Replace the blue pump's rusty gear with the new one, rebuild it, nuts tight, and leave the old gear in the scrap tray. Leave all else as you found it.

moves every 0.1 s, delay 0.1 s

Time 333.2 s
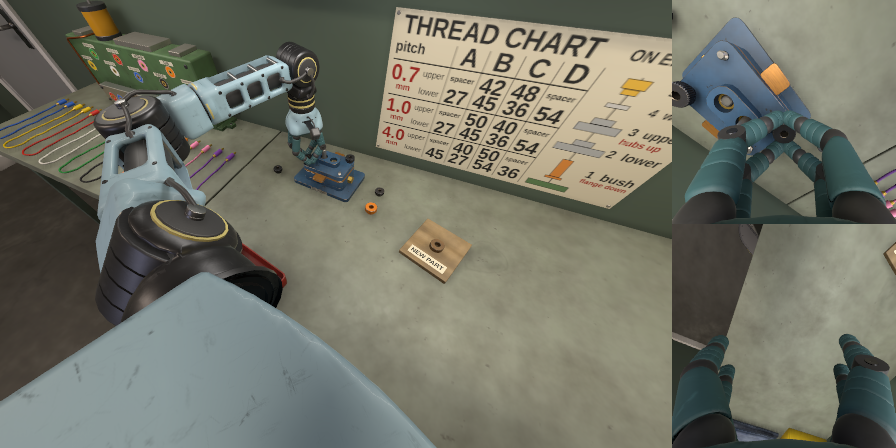C553 R602561239499600499497501600112t519434631i519566631m481566631r481434631e589506164 L482606389500600500406500465000t519505631i519494631m481494631r481506631e428556335 E547552

L499499499500569501500
L500499499500578500500i500512495m500511495r500487494
L500499499500580500500t500493497i500513494m500513494r500486493
L500499499500581500500t500492496i500515492m500515493r500484492
L500500499500582500500t499491495m500515492r500483491
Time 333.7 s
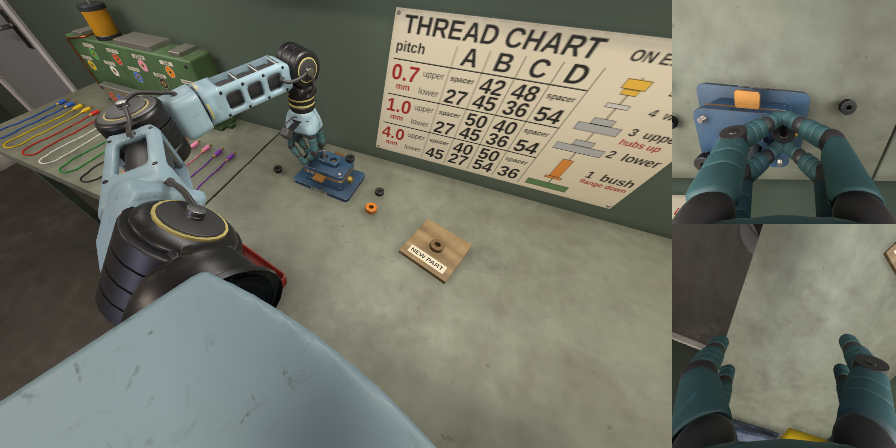C553 R602561239499600499497501600112t519434631i519566631m481566631r481434631e589506164 L482606389500600500414500551000t519503630i519495631m481494631r481505631e428556335 E547552

L500500499500582500500
L500499499500582500500m500515492
L500499499500582500500
L500499499500582500500
L499499499500581500500t500492496
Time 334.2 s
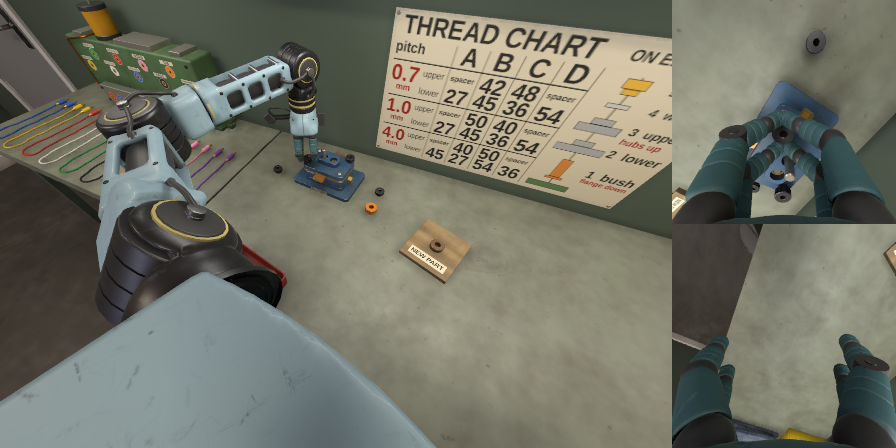C553 R602561239499600499497501600112t519434631i519566631m481566631r481434631e589506164 L482607389500600500518500598000t519502630i519494631m481494631r481505631e428556335 E547552

L499499499500581500500i500516491
L499499499500581500500
L499499499500582500500
L499499499500582499500
L499499499500582499500e498496500
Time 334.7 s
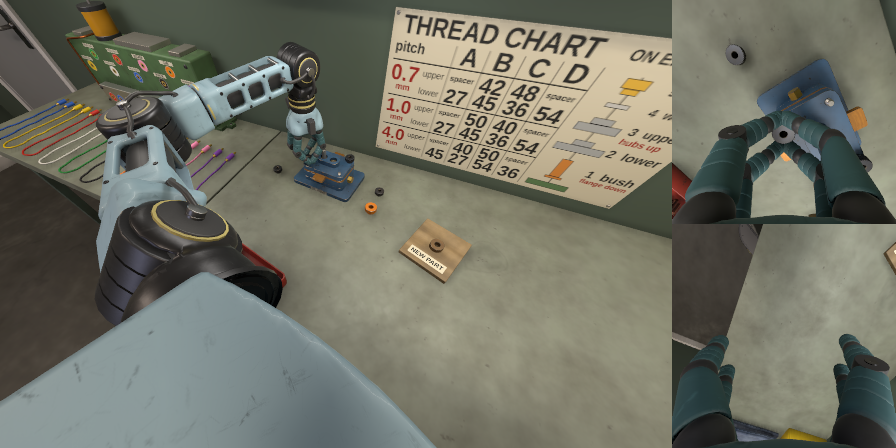C553 R602561239499600499497501600112t519434631i519566631m481566631r481434631e589506164 L482607389499600500596501528000t519502630i519494631m481494631r481505631e428556335 E547552

L499499499500582499500
L499499499500581500500
L499499499500581500500
L500499499500581500500
L500499499500582500500
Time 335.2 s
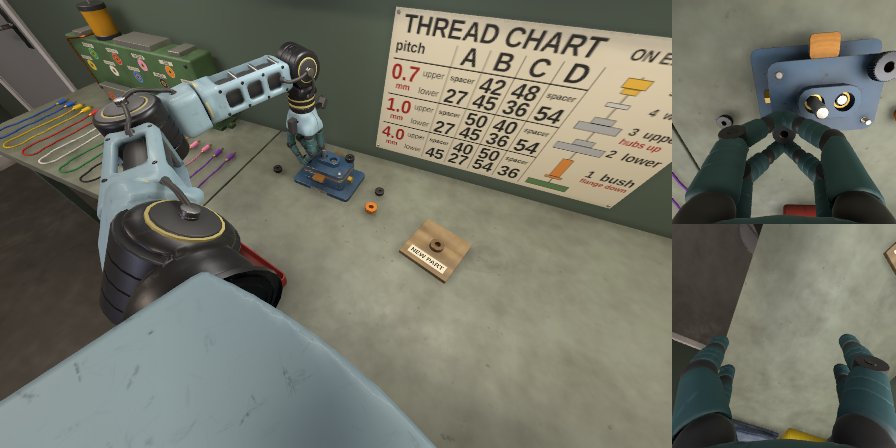C553 R602561239499600499497501600112t519434631i519566631m481566631r481434631e589506164 L482606389500600500568500427000t519503630i519495631m481495631r481505631e428555335 E547552

L500499499500582500500
L499500499500582500500r500484491
L499500499500582500500t499496498i500510495m500510495r500489494
L499499499500578500500t499504500i500500498m500500498r500499498
L499499499500557500500t499510501i500493500m500493500r500507500
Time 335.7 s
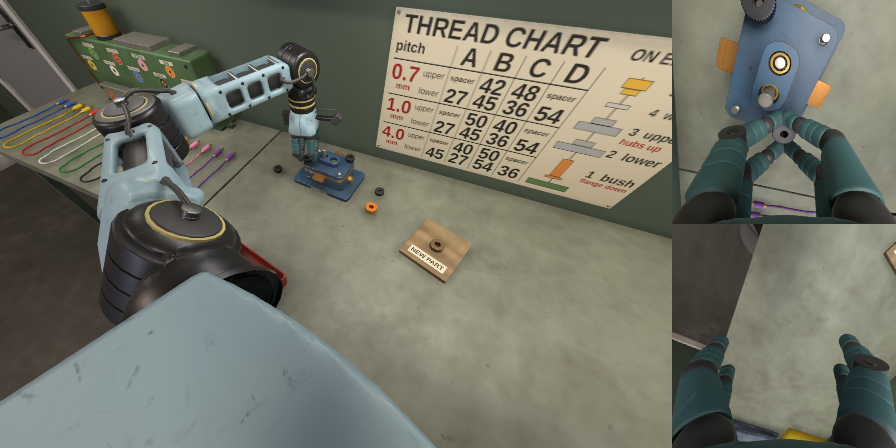C553 R602561239499600499497501600112t519434631i519566631m481566631r481434631e589506164 L482607389500600500475500403000t519503630i519495631m481494631r481506631e428555335 E547552

L499499499500533500500t500511502i500491501m500493501r500507500
Lt500510502i500492501
Lt500505501
Lt500501500
Lt500498500i500497501
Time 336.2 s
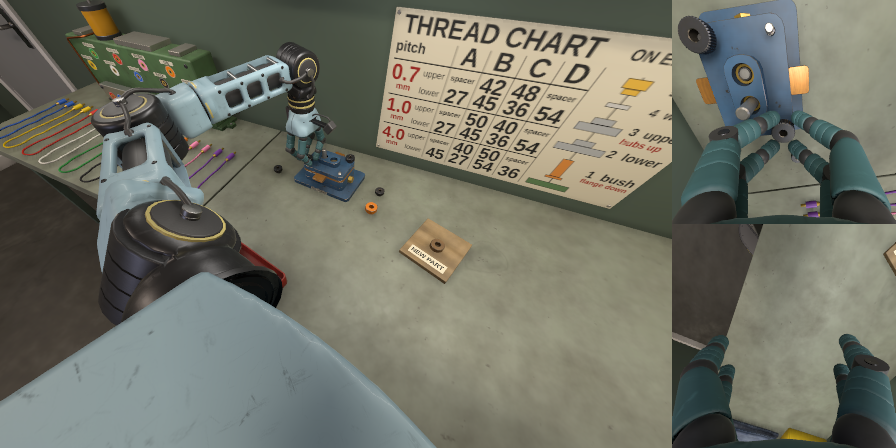C553 R602561239499600499497501600112t519434631i519566631m481566631r481434631e589506164 L482607389500600500440500420011t519515631i519488630m481487631r481513631e428555335 E547552

L501499499500496500500
L501496499500475500500i500496502
L500494499500451500500
L500494499500432500500
L500497499500423500500i500495502
L500498499500419500500i500498501
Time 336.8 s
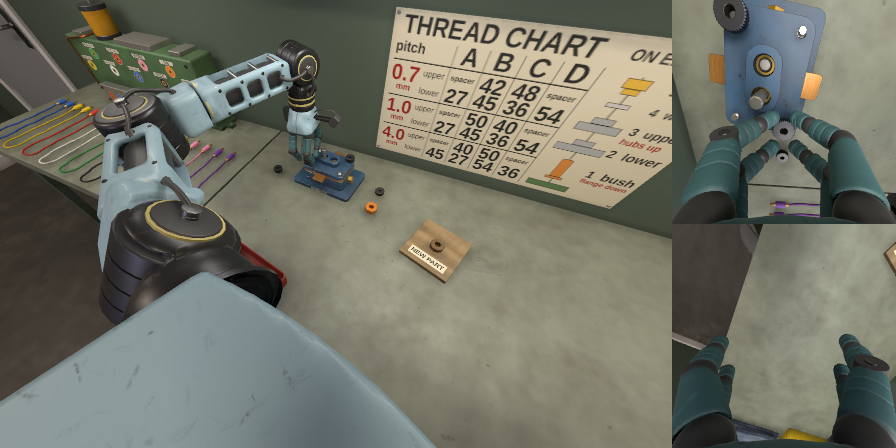C553 R602561239499600499497501600112t519434631i519566631m481566631r481434631e589506164 L482605389500600500486500401011t519513631i519486632m481487631r481513631e428556335 E547552

L500499499501418500500i500501499
L500499499501418500500i500502499
L500499498501418500500i500502499
L500499499501418500500
L500499499500418500500
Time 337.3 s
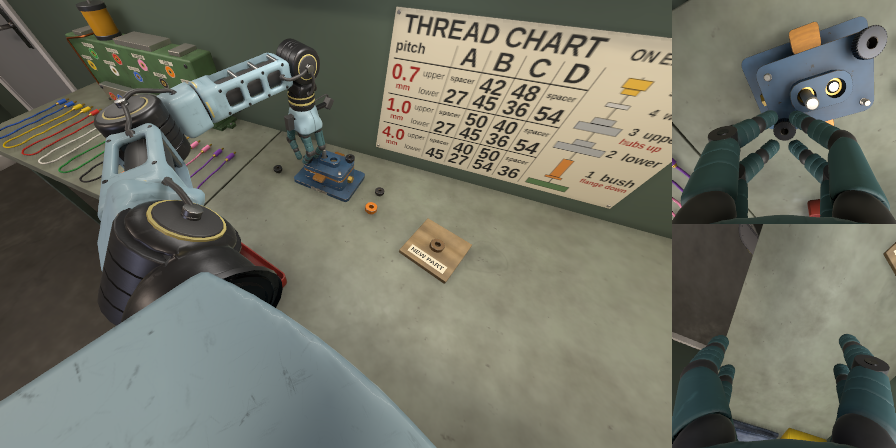C553 R602561239499600499497501600112t519434631i519566631m481566631r481434631e589506164 L482605389500600500575500434011t518513631i519486631m481487631r481513631e428556335 E547552

L500499499500418500500
L499499498500418500500
L499499498500418500500
L499499498501418500500
L500499499501418500500
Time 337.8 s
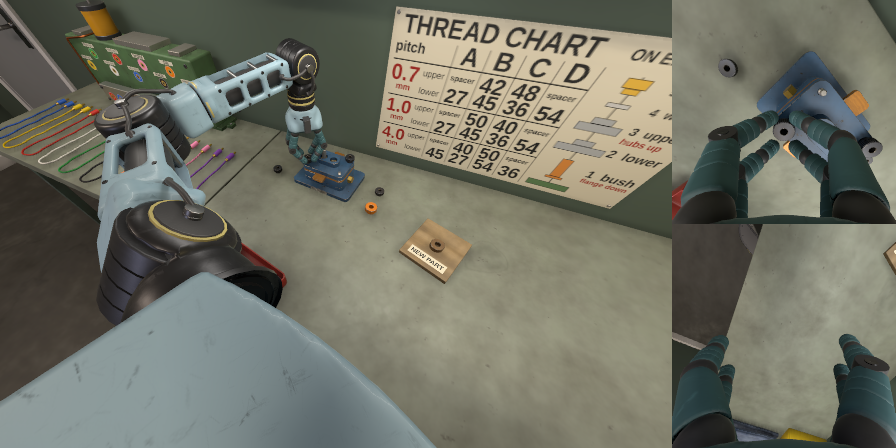C553 R602561239499600499497501600112t519434631i519566631m481566631r481434631e589506164 L482605389500600500587500549010t519513631i519486631m481487631r481513631e428556335 E547552

L500499499500418500500
L500499499500418500500e501497502
L500499499500418500500
L500499499500418500500
L500499499500418500500
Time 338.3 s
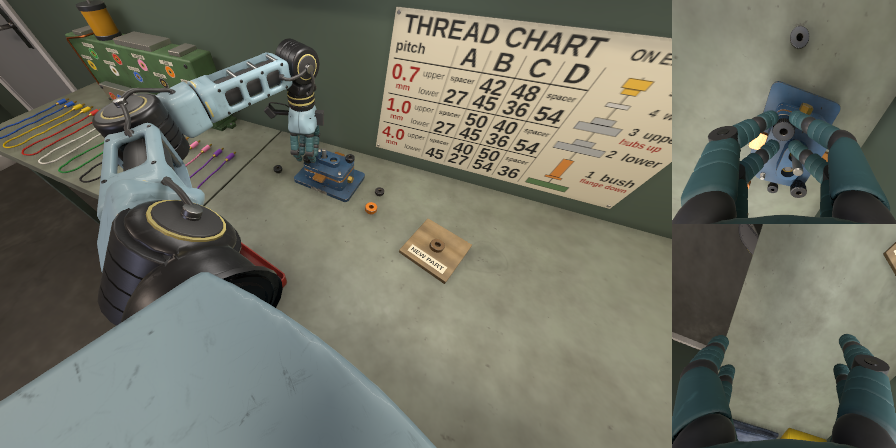C553 R602561239499600499497501600112t519434631i519566631m481566631r481434631e589506164 L482605389500600500495500600010t519513631i519486631m481487631r481513631e428555335 E547552

L500499499500418500500
L500499499500418500500
L500500499500418500500
L500501499500418500500
L500503498500418500500
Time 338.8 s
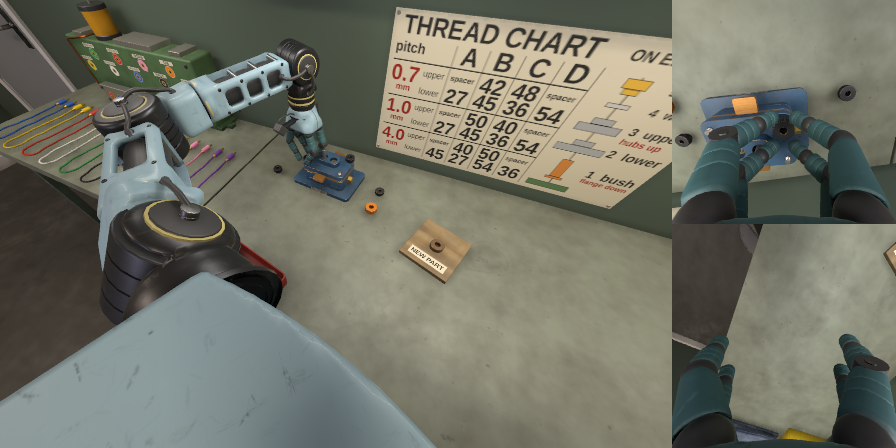C553 R602561239499600499497501600112t519434631i519566631m481566631r481434631e589506164 L482605389500600500413500550010t519513631i519486631m481487631r481513631e428555335 E547552

L499503498500422500500t500494500i500505500m500506500r500496500
L499503498500442500500
Lt500494500i500505500m500506500r500496500
L500501499t500495500i500506500m500505500r500495500
Lt500499500
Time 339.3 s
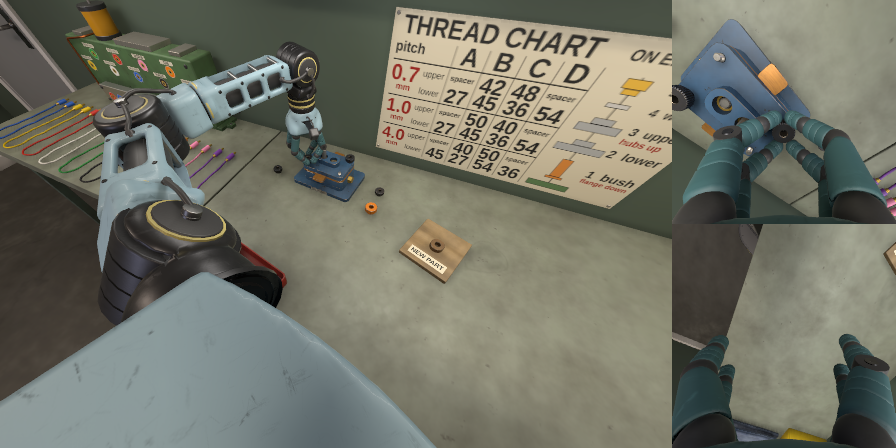C553 R602561239499600499497501600112t519434631i519566631m481566631r481434631e589506164 L482607389500600500408500460000t519507632i519491631m481492632r481509631e428556335 E547552

Lr500496500
Lt500493497i500507496m500508496r500494497
Lt500489495i500513493m500514493r500489494
Lr500489494
L499499499500504500500
L499499499500524500500
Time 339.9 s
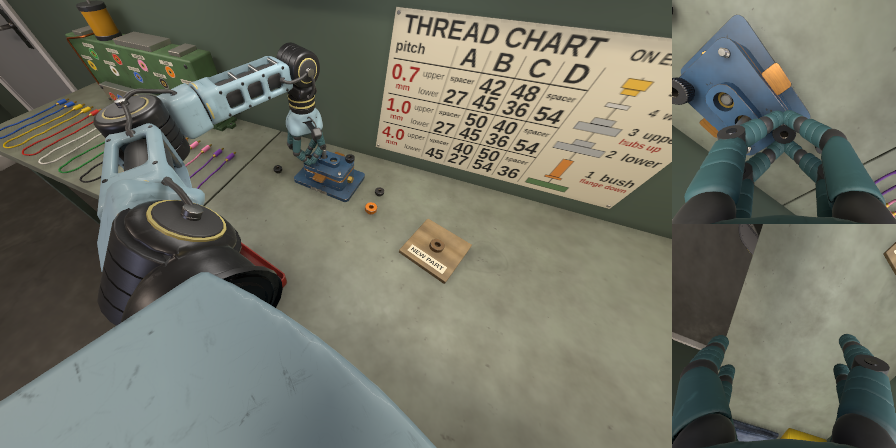C553 R602561239499600499497501600112t519434631i519566631m481566631r481434631e589506164 L482607389500600500409500458000t519505631i519493631m481495631r481507630e428556335 E547552

L499499499500548500500
L499499499501567500500i500510495
L499499499501577500500i500511495m500513494r500488495
L499499499500580500500t499492497i500513494m500514493r500487494
L500499499500582500500t499491496i500515493m500516492r500485493
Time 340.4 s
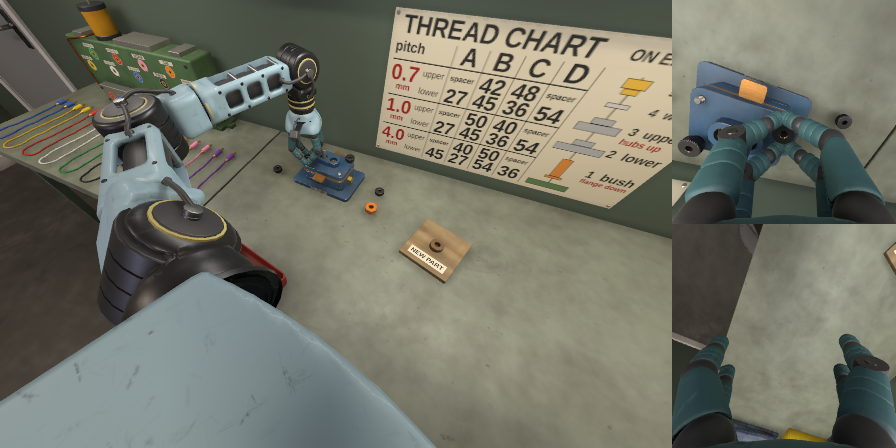C553 R602561239499600499497501600112t519434631i519566631m481566631r481434631e589506164 L482607389500600500407500538000t519502630i519494631m481495631r481507631e427556335 E547552

L500499499500582500500i500516492m500516491r500485492
L500499499500582500500i500515493m500515492r500486493
L500499499500582500500t500492496
L499499499500582500500
L499499499500582500500
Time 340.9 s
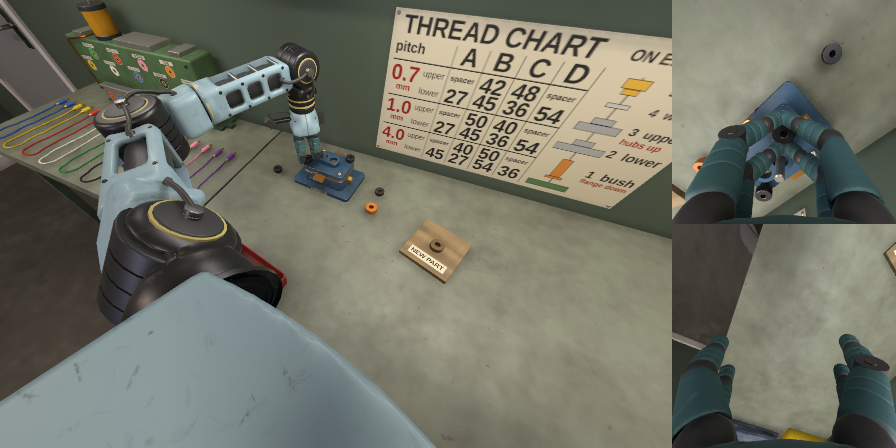C553 R602561239499600499497501600112t519434631i519566631m481566631r481434631e589506164 L482607389500600500493500600000t519502630i519494631m481495631r481507631e428556335 E547552

L499499499500582500500i500515492
L499499499501582500500t499493496
L499499499501582500500
L499499499500583500500t499492496i500516492m500516492
L499499499500583500500i500516491m500517491r500485492
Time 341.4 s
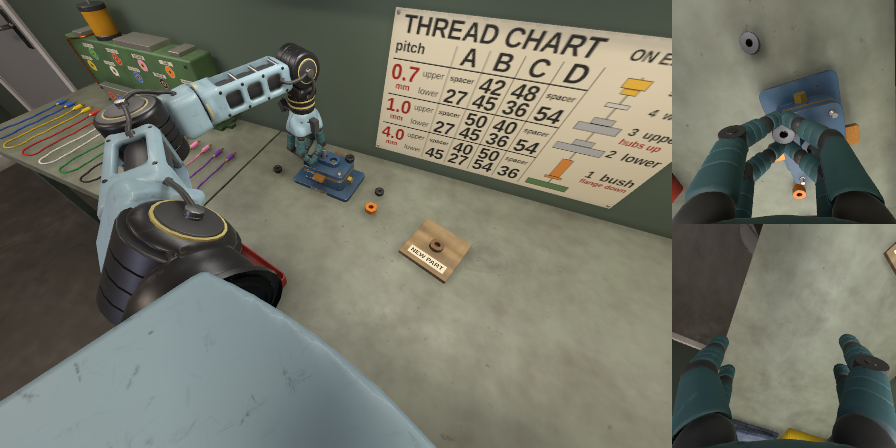C553 R602561239499600499497501600112t519434631i519566631m481566631r481434631e589506164 L482607389500600500580500560000t519502630i519494631m481496631r481507631e428556335 E547552

L499499499500582500500
L500499499500582500500
L500499499500582500500
L500499499500582500500t500491495r500484492
L500499499500582500500
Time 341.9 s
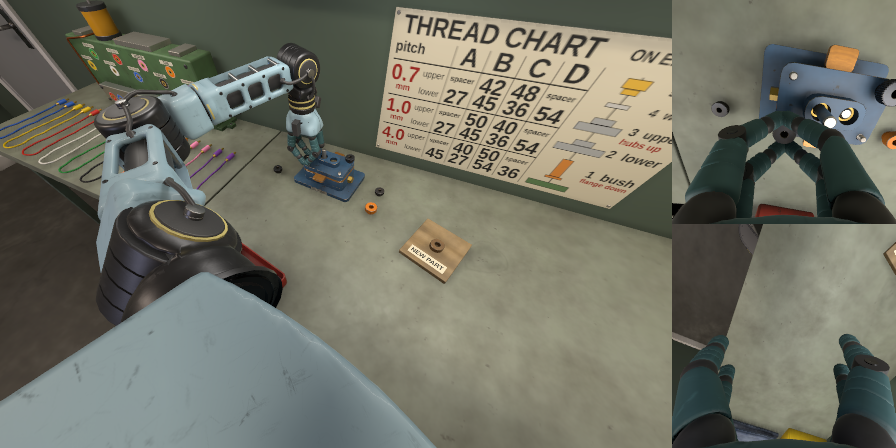C553 R602561239499600499497501600112t519434631i519566631m481566631r481434631e589506164 L482607389499600500583501445000t519502630i519495631m481496631r481507631e428556335 E547552

L499499499500582500500
L499499499500582500500i500516492
L499499499500582500500m500516491
L500499499499582500500t499496498i500510495m500510495r500489495
L500499499499578500500t499504500i500501498m500499498r500499498
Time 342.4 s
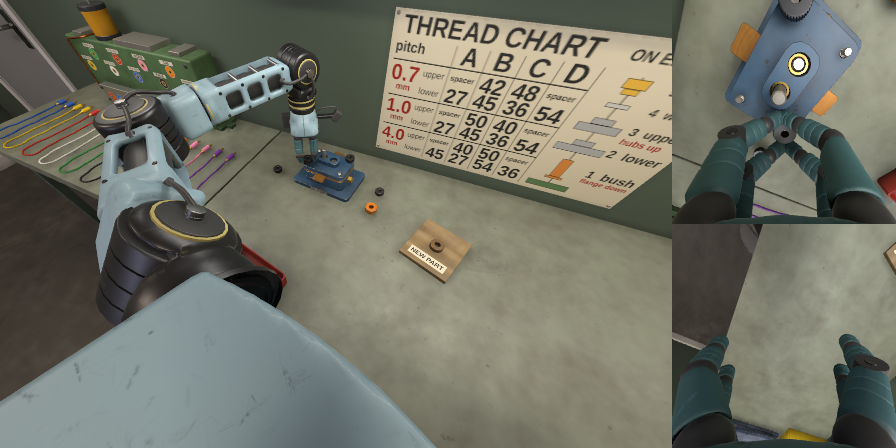C553 R602561239499600499497501600112t519434631i519566631m481566631r481434631e589506164 L482607389500600500488500401000t519502630i519494631m481496631r481507631e427556335 E547552

L500499498499558500500t499510501i500494500m500492500r500505500
L499499498500534500500t499510501i500492500m500492500r500506500
Lt499509501i500493501r500505501
hold
Lt500501500i500497501
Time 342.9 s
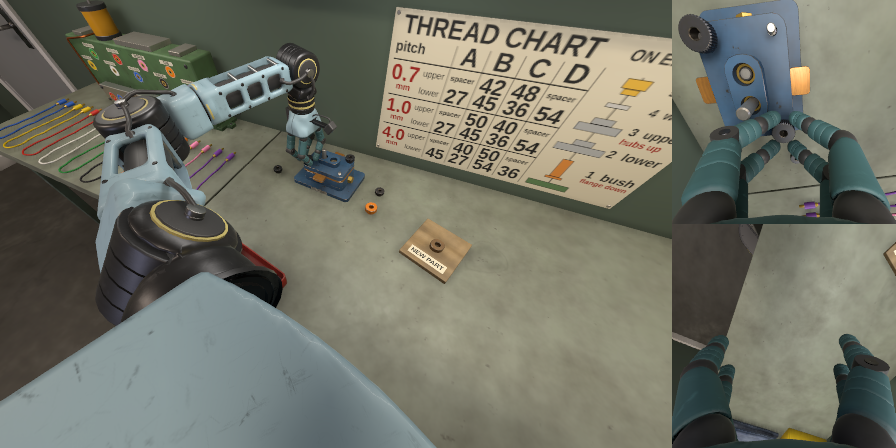C553 R602561239499600499497501600112t519434631i519566631m481566631r481434631e589506164 L482607389500600500441500420010t518514631i519488631m481488631r481513631e428556335 E547552

Li500497501
L500499499500496500500
L500497499500475500500i500496501
L500494499500451500500
L500494500500432500500
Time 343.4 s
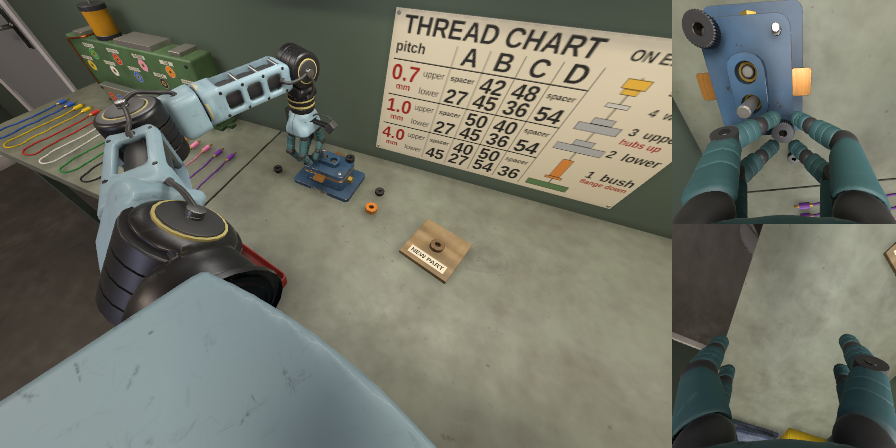C553 R602561239499600499497501600112t519434631i519566631m481566631r481434631e589506164 L482606389500600500457500409009t518514631i519489630m481487631r481513631e428556335 E547552

L501496500501422500500i500495502e501497502
L500498499501419500500i500498501
L500498499501418500500i500501500
L499499498500418500500i500502499
L500499499500418500500
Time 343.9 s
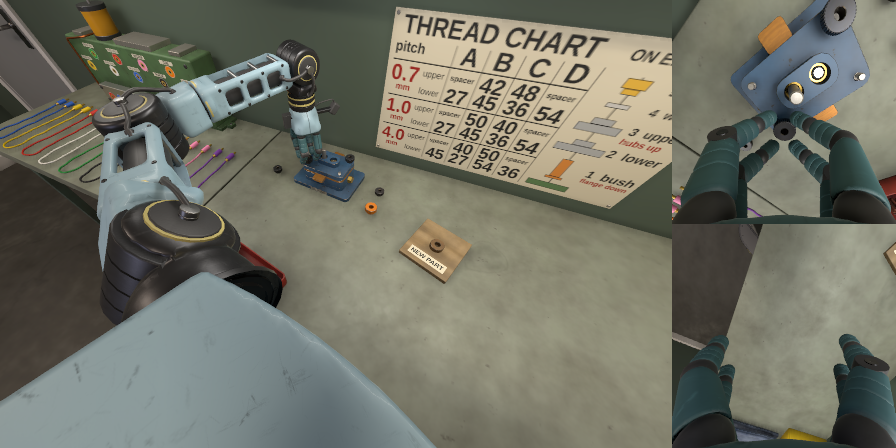C553 R602561239499600499497501600112t519434631i519566631m481566631r481434631e589506164 L482605389500600500560500420012t518514631i519485632m481487631r481513631e428555335 E547552

L500499499500418500500
L500499499501418500500i500501500
L500499499501418500500
L499499498501418500500
L500499498500418500500
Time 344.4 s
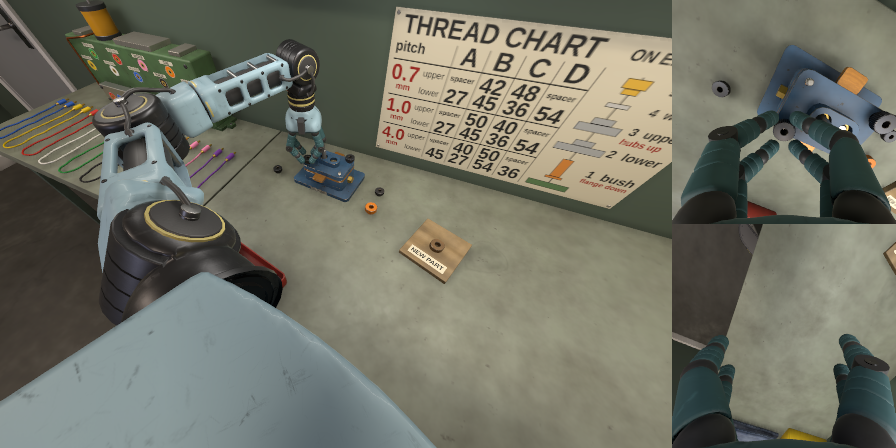C553 R602561239499600499497501600112t519434631i519566631m481566631r481434631e589506164 L482605389500600500598500518010t518514631i519487631m481487631r481513631e428555335 E547552

L500499498500418500500
L500500499500418500500
L500500499500418500500
L500499499500418500500
L500499499500418500500
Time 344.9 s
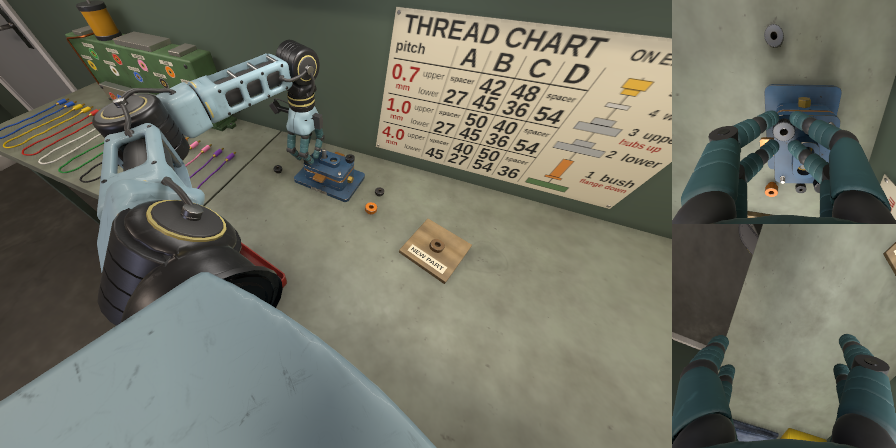C553 R602561239499600499497501600112t519434631i519566631m481566631r481434631e589506164 L482606389500600500528500596010t518514631i519487631m481487631r481512631e428555335 E547552

L500499499500418500500
L500499499500418500500
L499499498500418500500
L499499498500418500500
L500500499500418500500
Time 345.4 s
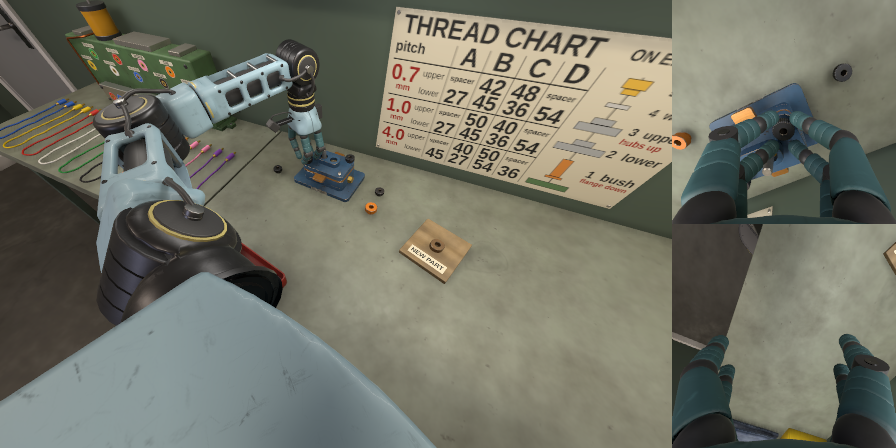C553 R602561239499600499497501600112t519434631i519566631m481566631r481434631e589506164 L482605389500600500434500575010t518514631i519487631m481487631r481513631e428556335 E547552

L500501499500418500500
L500503499500418500500
L500503499500422500500t500496500i500505500m500505500r500495500
L500503499500443500500
L500502499500467500500t500496500i500505500m500505500r500495500
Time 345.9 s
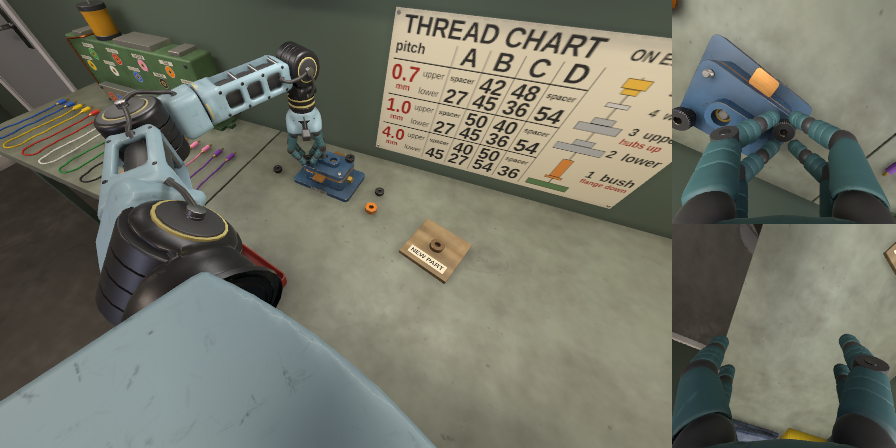C553 R602561239499600499497501600112t519434631i519566631m481566631r481434631e589506164 L482607389500600500405500469005t518511631i519490631m481490631r481510631e428556335 E547552

Lt500495500i500505500m500505500r500495500
Li500505500m500505500r500495500
Lt500495500
Lt500495498i500507497m500507497r500492497
Lt500491496i500514493m500514493r500486493
Lr500486493
hold
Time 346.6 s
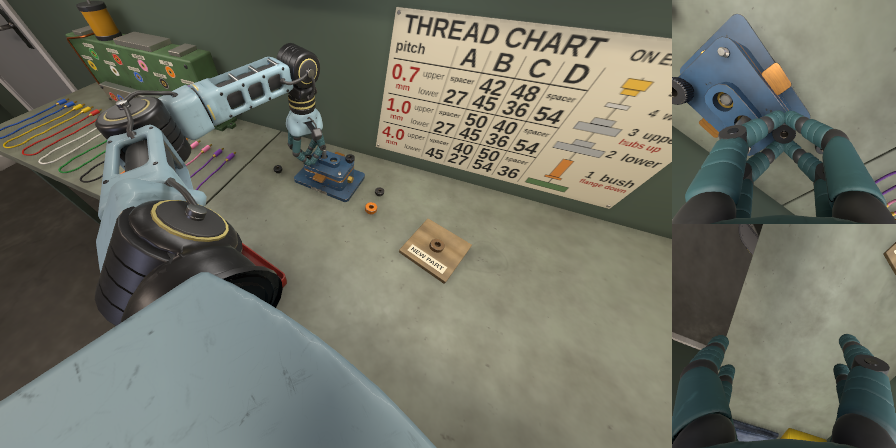C553 R602561239499600499497501600112t519434631i519566631m481566631r481434631e589506164 L482607389500600500409500458000t519506631i519494631m481494631r481506631e428556335 E547552

L499499499
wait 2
L499499499500524500500
L499499499500549500500
L499499499500569500500
L499499499500578500500t500492496i500514493m500514493r500486493
L500499499500581500500t500491495i500515492m500515492r500484492
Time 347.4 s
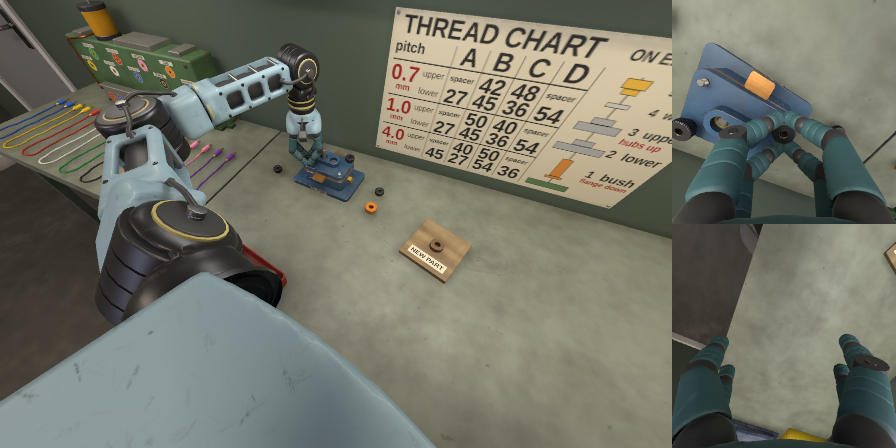C553 R602561239499600499497501600112t519434631i519566631m481566631r481434631e589506164 L482607389500600500400500506000t519506631i519494631m481494631r481506631e428556335 E547552

L500499499500582500500t500490495i500517491m500517491r500483491
L500499499500582500500t500490495i500518491m500518491r500482491
L499499499500582500500
L499499499500582500500
L499499499500582500500
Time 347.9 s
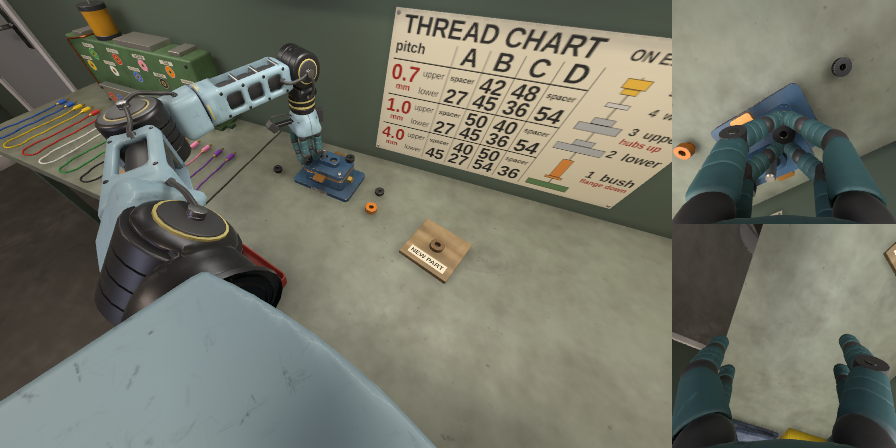C553 R602561239499600499497501600112t519434631i519566631m481566631r481434631e589506164 L482607389500600500471500596000t519505630i519495631m481495631r481505631e428556335 E547552

L499499499500582500500
L499499499500582500500e500497501
L499500499500582500500
L499499499500582500500
L499500499500582500500
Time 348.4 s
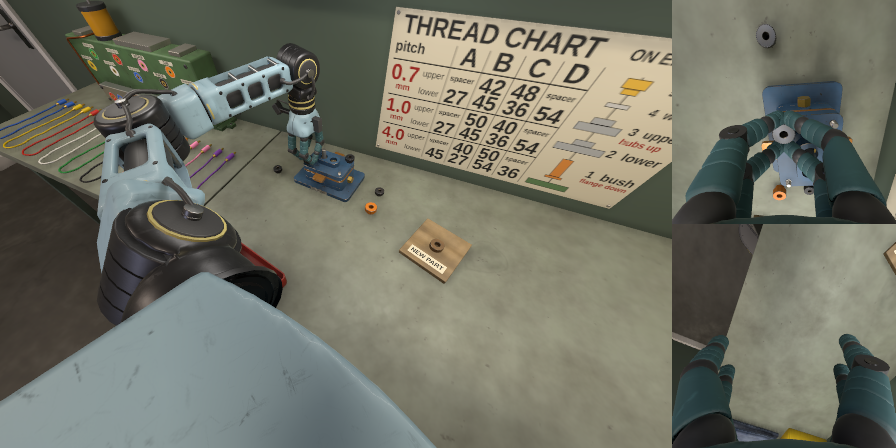C553 R602561239499600499497501600112t519434631i519566631m481566631r481434631e589506164 L482607389500600500573500568000t519506630i519495631m481495631r481506632e428556335 E547552

L499500499500582500500
L499500499500583499500
L499499499500583499500
L499499499500582500500
L500499499500582500500
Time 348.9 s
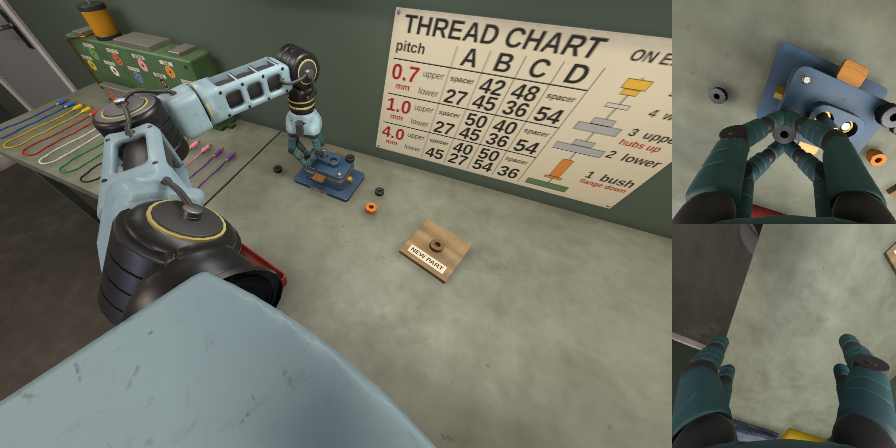C553 R602561239499600499497501600112t519434631i519566631m481566631r481434631e589506164 L482607389500600500597500475000t519506630i519495631m481495631r481506632e428556335 E547552

L500499499500582500500
L500500499500582500500
L499500499500582500500
L499499499500582500500i500517491m500517491
L499499499500582500500t500494497i500511494m500511494r500488493
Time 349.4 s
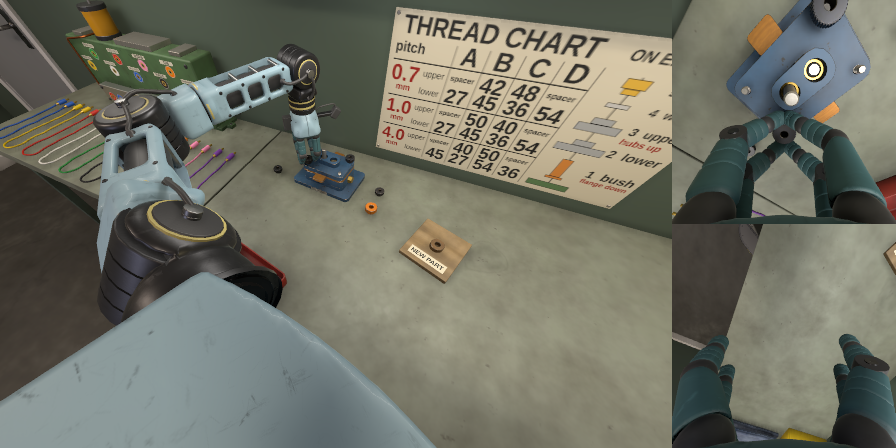C553 R602561239499600499497501600112t519434631i519566631m481566631r481434631e589506164 L482607389500600500510500400000t519506630i519495631m481495631r481506632e428556335 E547552

L499499499500578500500t500502499i500501498m500500498r500499497
L499500499500558500500t500507501i500493500m500493500r500506500
L499499499500534500500i500493500m500492500r500506500
Lt500505501i500494500r500505500
Li500495500m500497500
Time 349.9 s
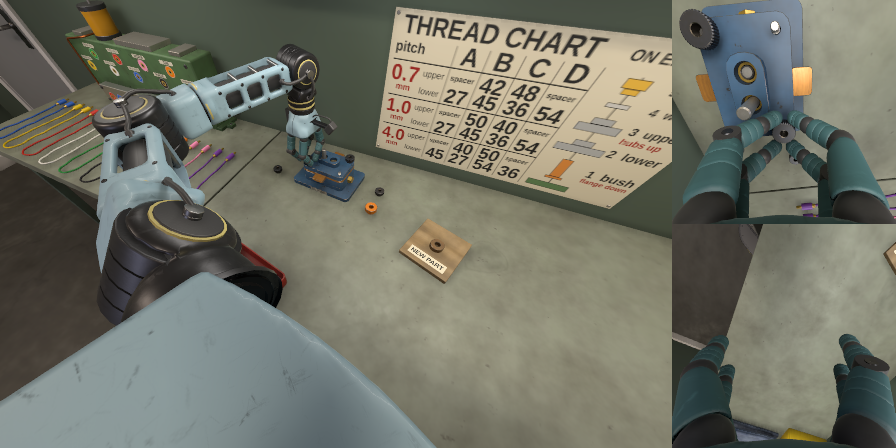C553 R602561239499600499497501600112t519434631i519566631m481566631r481434631e589506164 L482607389500600500441500419007t519512631i519489631m481488631r481512631e428556335 E547552

Li500496500
Li500496501
L501499499500496500500i500496501
L501497499500475500500i500495502
L501494499500451500500
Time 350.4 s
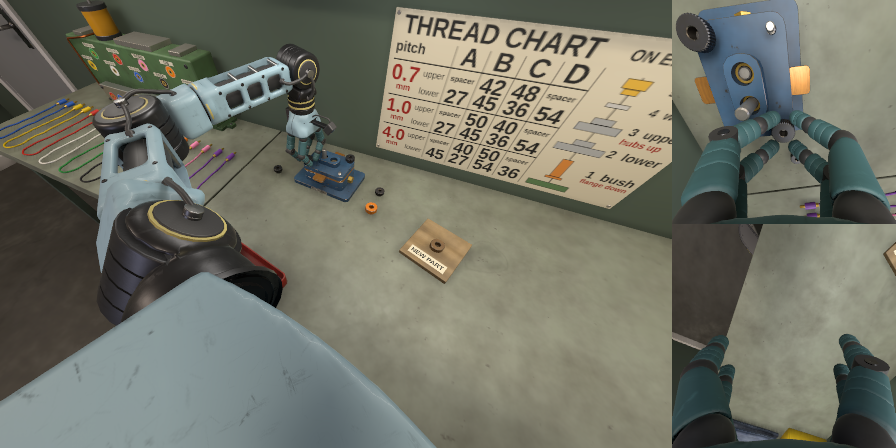C553 R602561239499600499497501600112t519434631i519566631m481566631r481434631e589506164 L482607389500600500445500416008t519513631i519489630m481487631r481513631e428556335 E547552

L500494499500432500500i500494502
L501496499500422500500
L500498499500419500500i500497501
L500499498501418500500i500501500
L499499498501418500500i500503499
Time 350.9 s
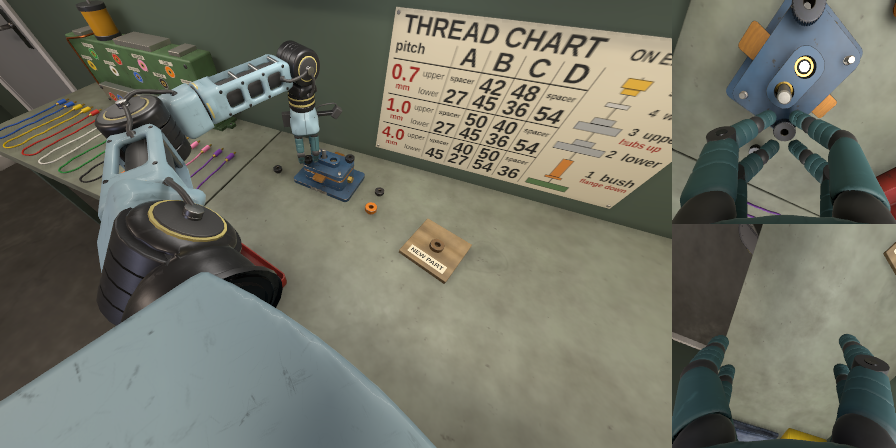C553 R602561239499600499497501600112t519434631i519566631m481566631r481434631e589506164 L482606389500600500540500408013t519513631i519484632m481487631r481513631e428556335 E547552

L499499498501418500500
L500499499501418500500
L501499501501418500500t501497499i500501500
L501500501500418500500
L500499499500418500500
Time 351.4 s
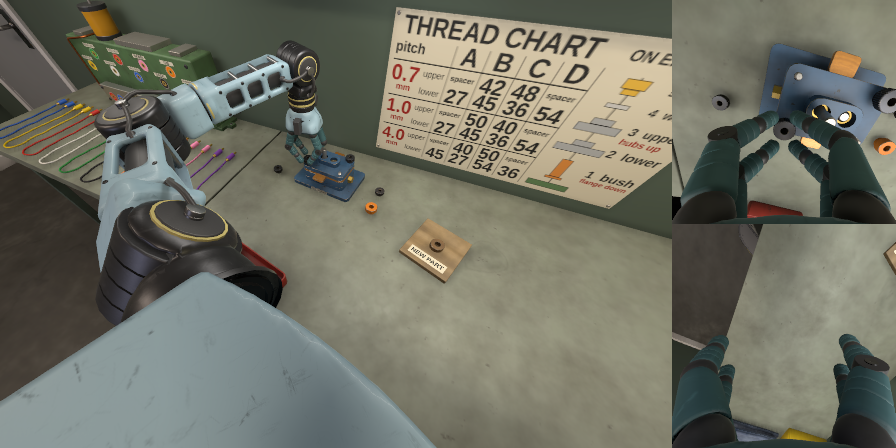C553 R602561239499600499497501600112t519434631i519566631m481566631r481434631e589506164 L482606389500600500600500495010t519513631i519487631m481487631r481513631e428556335 E547552

L499499498500418500500
L499499498500418500500e499498500
L500499498500418500500
L500499499501417500500
L500499499500418500500
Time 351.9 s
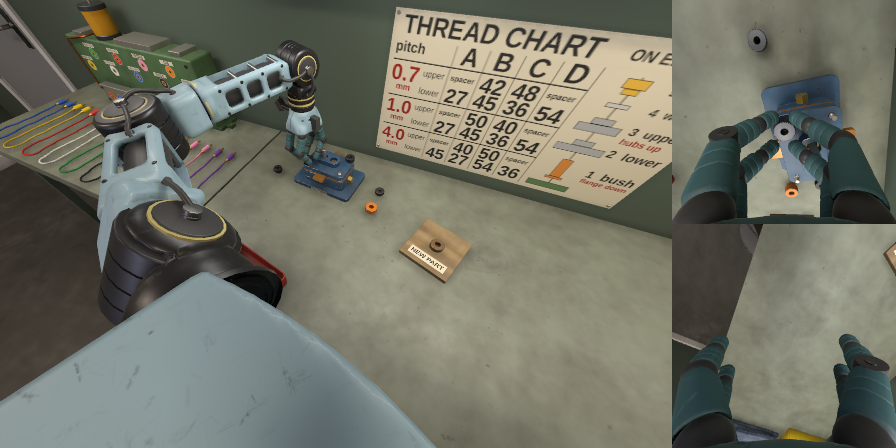C553 R602561239499600499497501600112t519434631i519566631m481566631r481434631e589506164 L482606389500600500548500588010t519513631i519487631m481487631r481512631e428555335 E547552

L500499499500418500500
L500500499500418500500r500502501
L500499499500418500500
L500499499500418500500
L500499499500418500500
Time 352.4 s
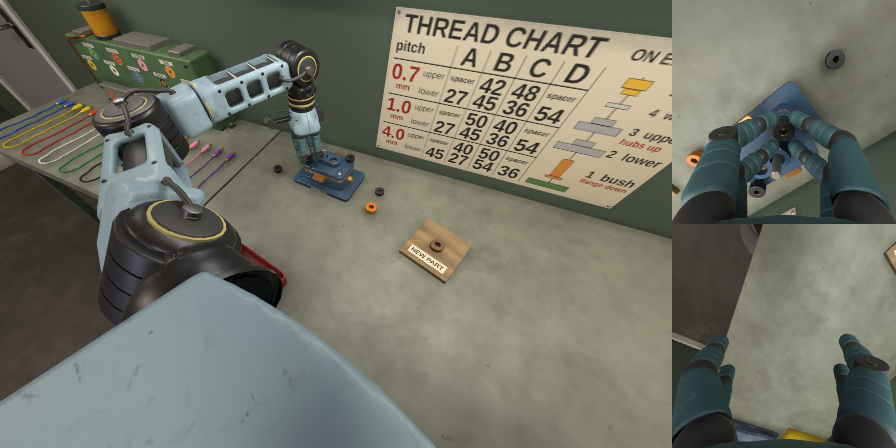C553 R602561239499600499497501600112t519434631i519566631m481566631r481434631e589506164 L482606389500600500452500588010t519513631i519487631m481487631r481513631e428555335 E547552

L499500499500418500500
L501501501501417500500
L502505503500417500500
L501505501500421500500t500495500i500505500m500506500r500495500
L499502498500442500500
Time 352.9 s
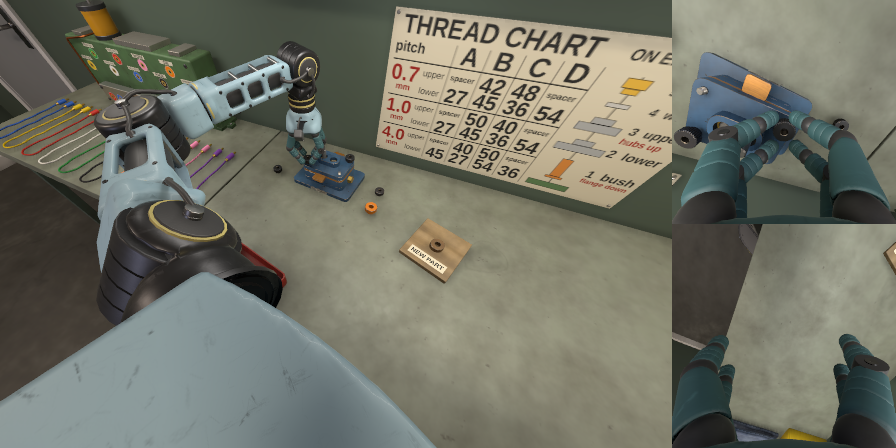C553 R602561239499600499497501600112t519434631i519566631m481566631r481434631e589506164 L482607389500600500401500485008t519512631i519488631m481487631r481513631e428556334 E547552

L498500497t500501500i500505500m500505500r500494500
Li500505500m500505500r500494500
Lt500498499i500502499m500502499r500498499
Lt500492498i500507497m500507497r500494497
Lt500489496i500512493m500512493r500488493
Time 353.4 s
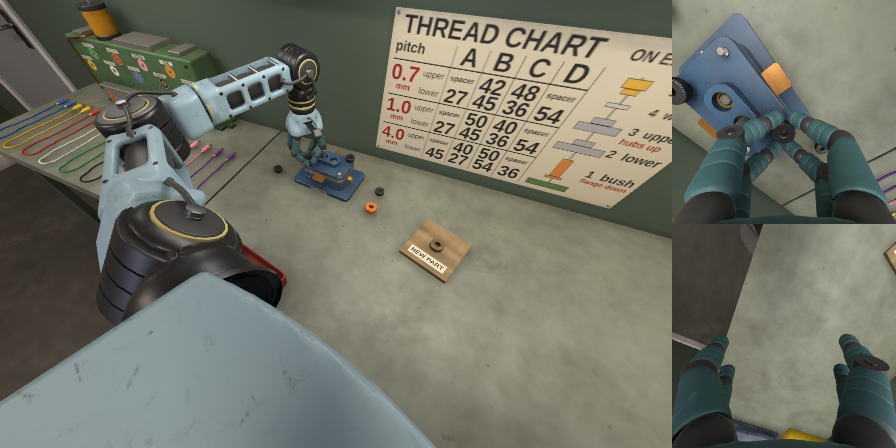C553 R602561239499600499497501600112t519434631i519566631m481566631r481434631e589506164 L482607389500600500409500457000t519508630i519493631m481493631r481507631e428556335 E547552

Lt500490496i500515492m500515492r500485492
Lt500491496
Lt500493497i500511494m500511494r500488494
Lt500495498i500509496m500509496r500491496
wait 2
L499499499500524499500
L499499499500549499500
L499499499500570500500
